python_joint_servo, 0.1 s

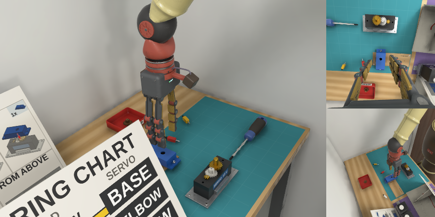R joints -3 26 33 84 0 37 2, 623 30 112, -1 0 -100, -2 100 0, 58. Torso joints 269. Camera 238 565 613, 49 -68 -55, -83 -56 -5
arm.servo_j([-0.049, 0.451, 0.582, 1.470, 0.002, 0.644, 0.031])
arm.gripper.move(0.058)
torso.move(0.269)

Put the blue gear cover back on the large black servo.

arm.servo_j([-0.050, 0.502, 0.574, 1.423, 0.000, 0.643, 0.124])
